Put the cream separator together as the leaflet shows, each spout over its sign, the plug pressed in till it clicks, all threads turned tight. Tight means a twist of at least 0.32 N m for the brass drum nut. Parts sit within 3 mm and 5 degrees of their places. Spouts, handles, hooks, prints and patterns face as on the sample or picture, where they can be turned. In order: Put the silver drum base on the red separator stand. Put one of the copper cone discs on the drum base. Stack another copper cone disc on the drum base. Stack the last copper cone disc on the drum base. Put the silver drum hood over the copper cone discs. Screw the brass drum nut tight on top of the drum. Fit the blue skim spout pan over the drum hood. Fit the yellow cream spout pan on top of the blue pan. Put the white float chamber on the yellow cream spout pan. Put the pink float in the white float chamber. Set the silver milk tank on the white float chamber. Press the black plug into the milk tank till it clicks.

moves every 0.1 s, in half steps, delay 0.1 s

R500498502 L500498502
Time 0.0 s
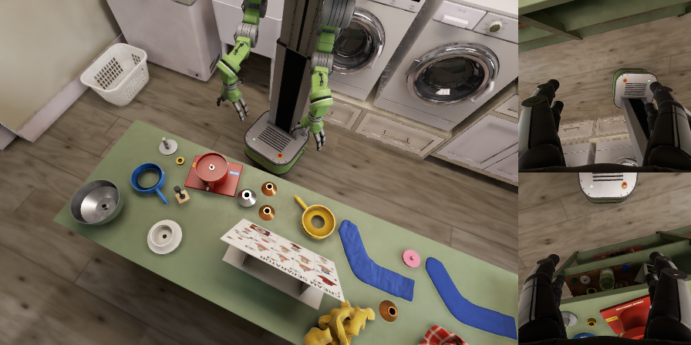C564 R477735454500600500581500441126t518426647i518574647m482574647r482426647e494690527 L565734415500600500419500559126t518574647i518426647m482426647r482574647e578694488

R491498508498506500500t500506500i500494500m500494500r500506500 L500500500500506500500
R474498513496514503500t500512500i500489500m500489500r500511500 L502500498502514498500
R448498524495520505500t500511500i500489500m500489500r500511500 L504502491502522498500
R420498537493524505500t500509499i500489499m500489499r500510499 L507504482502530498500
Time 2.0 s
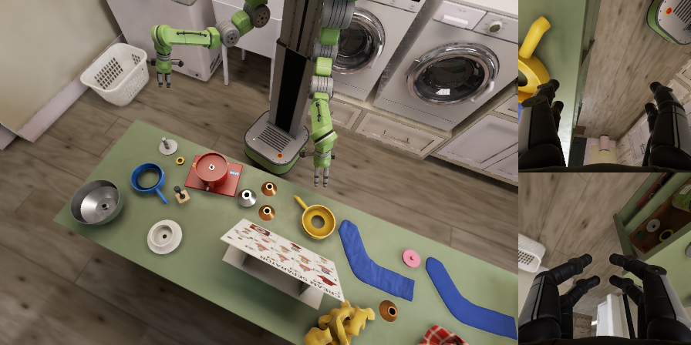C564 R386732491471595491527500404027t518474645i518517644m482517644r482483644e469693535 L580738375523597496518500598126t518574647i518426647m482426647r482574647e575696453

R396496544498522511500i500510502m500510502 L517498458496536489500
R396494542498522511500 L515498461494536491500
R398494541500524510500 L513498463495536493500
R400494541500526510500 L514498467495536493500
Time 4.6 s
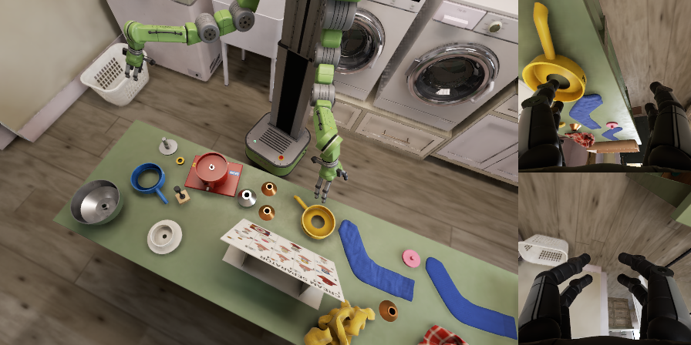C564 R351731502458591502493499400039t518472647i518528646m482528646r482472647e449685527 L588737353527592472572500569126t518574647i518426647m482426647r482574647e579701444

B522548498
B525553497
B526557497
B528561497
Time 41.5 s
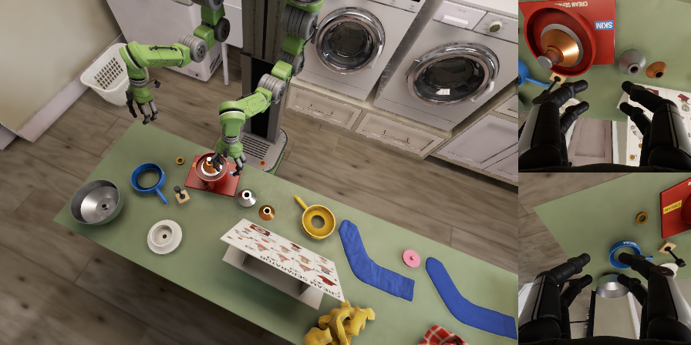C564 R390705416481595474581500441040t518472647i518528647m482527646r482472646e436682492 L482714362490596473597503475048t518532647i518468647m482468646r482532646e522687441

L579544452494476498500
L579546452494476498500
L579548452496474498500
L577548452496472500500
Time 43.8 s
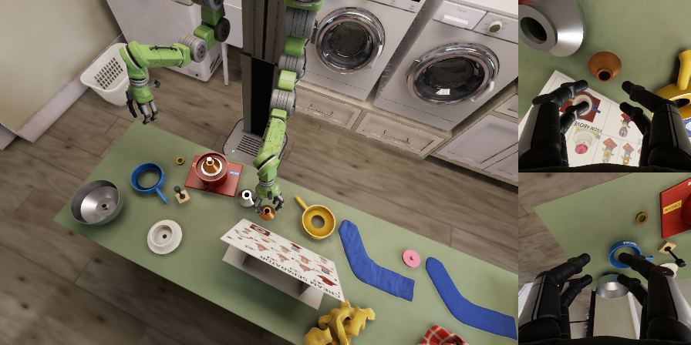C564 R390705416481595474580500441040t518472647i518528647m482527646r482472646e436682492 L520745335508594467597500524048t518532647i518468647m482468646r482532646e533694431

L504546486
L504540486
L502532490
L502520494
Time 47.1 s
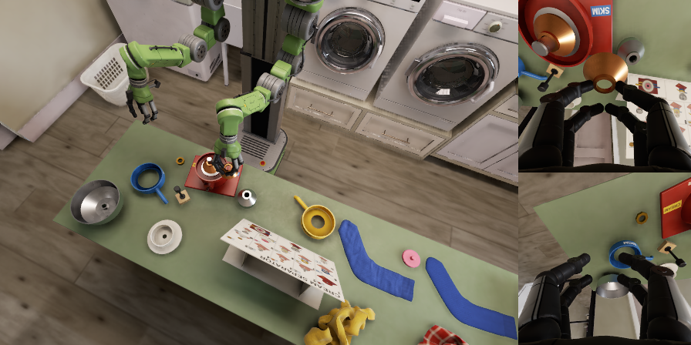C564 R390705416481595474580500441040t518472647i518528647m482527646r482472646e436682492 L476709361490594467595499470028t518521647i518477647m482492642r482508642e520685441

Re498498498 L414484562502526502500e468498515
L420498558500526502500
L443514540500522500500
L469522523500516500500
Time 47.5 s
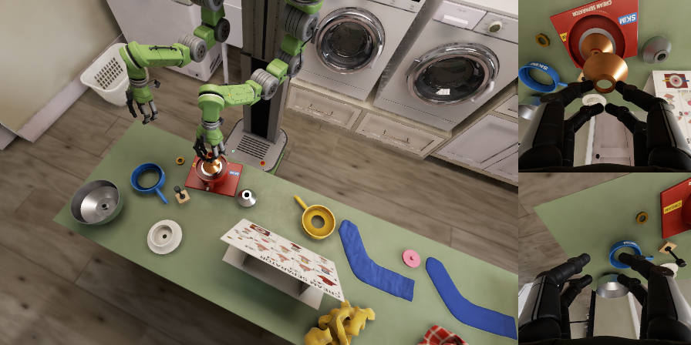C564 R390705416481595474580500441040t518472647i518528647m482527646r482472646e436681492 L459707373484594469589500454028t518521647i518477647m482492642r482508642e513684444

L490518510500510502500
hold
hold
hold
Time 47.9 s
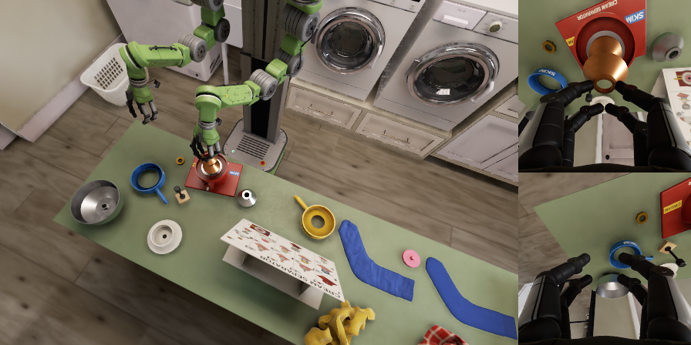C564 R390705416481595474580500441040t518472647i518528647m482527646r482472646e436681492 L456710374482594470586500449028t518521647i518477647m482492642r482508642e512686446

hold
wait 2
L504498502
hold
hold
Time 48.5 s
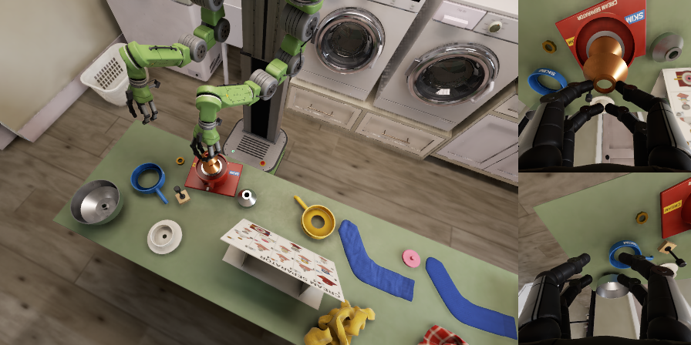C564 R390705416481595474580500441040t518472647i518528647m482527646r482472646e436681492 L456710374482594470586500449028t518521647i518477647m482492642r482508642e512686446

hold
L502504500506500502500
L502514500510500504500
L504532498
L502548500504500502500
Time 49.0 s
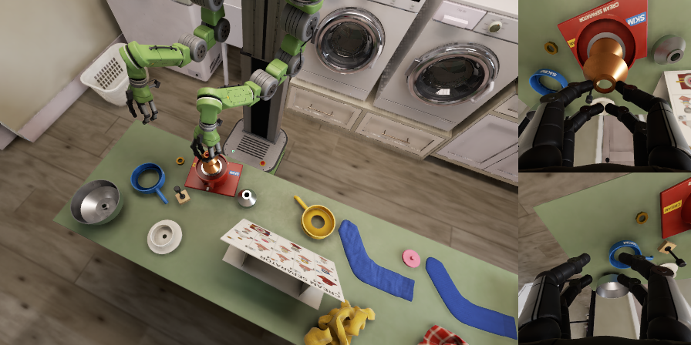C564 R390705416481595474580500441040t518472647i518528647m482527646r482472646e436681492 L456712374481595474586503449028t518521647i518477647m482492642r482508642e513685445

L504552502
L504544502
L502532502
L502520502
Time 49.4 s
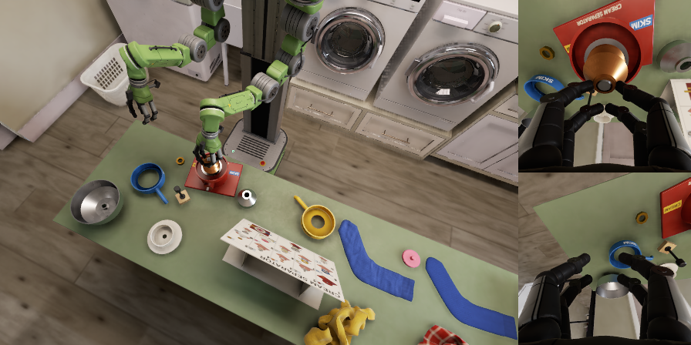C564 R390705416481595474580500441040t518472647i518528647m482527646r482472646e436681492 L456722374480595476586505449028t518521647i518477647m482492642r482508642e514690446

L502514502
L502512502
L502508502
hold
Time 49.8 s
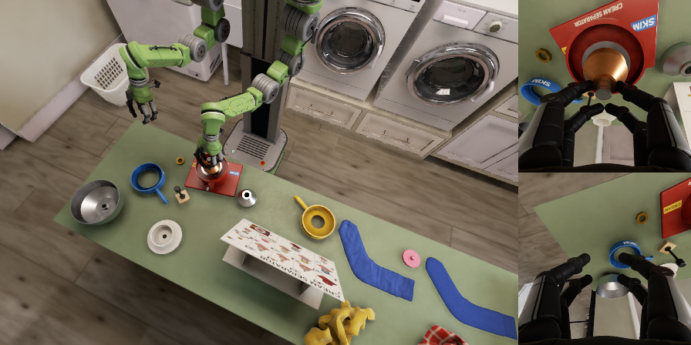C564 R390705416481595474580500441040t518472647i518528647m482527646r482472646e436681492 L456726374480595475586505449028t518521647i518477647m482492642r482508642e515692447

hold
Lt500492498i500512497
Lt500497499i500504499
Lt500501500i500499500m500499500r500501500
Lt500501500i500499500m500498500r500502500
Lt500502500i500498500m500497500r500503500
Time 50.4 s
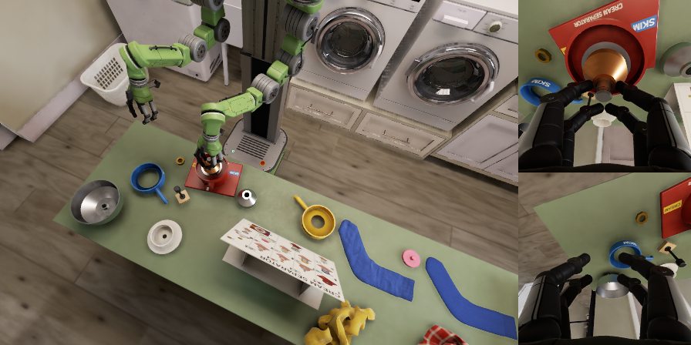C564 R390705416481595474580500441040t518472647i518528647m482527646r482472646e436681492 L456726374480595475586505449030t518522647i518476647m482492642r482508642e515692447

Lt500503500i500498500m500497501r500503501
Lt500506500i500495500m500491502r500509502
Lt500509500i500493500m500484503r500516503
Lt500506500i500495500m500484503r500516503
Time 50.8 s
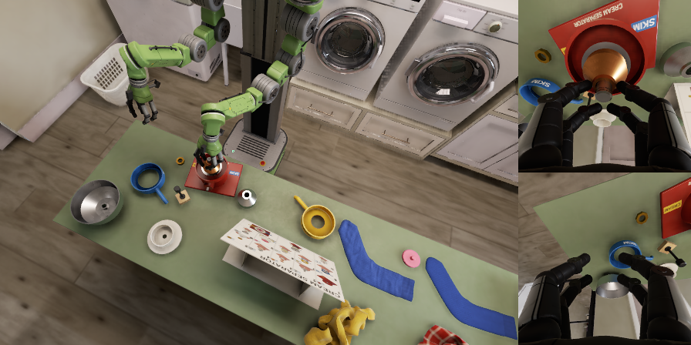C564 R390705416481595474580500441040t518472647i518528647m482527646r482472646e436681492 L456726374480595475586505449036t518526647i518473647m482488643r482513643e515692447

Li500498499m500487502r500512502
Lm500493502r500507502
Lm500496501r500504501
L502496502
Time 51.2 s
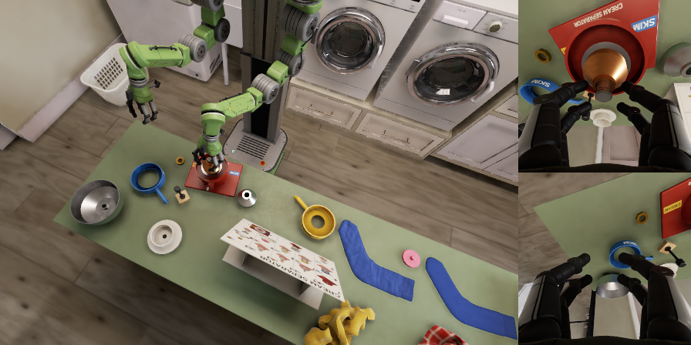C564 R390705416481595474580500441040t518472647i518528647m482527646r482472646e436681492 L456726374480595475586505449046t518531647i518469646m482471646r482528646e515692447

L504484504
L504468506
L506454508m500499500
L508448508
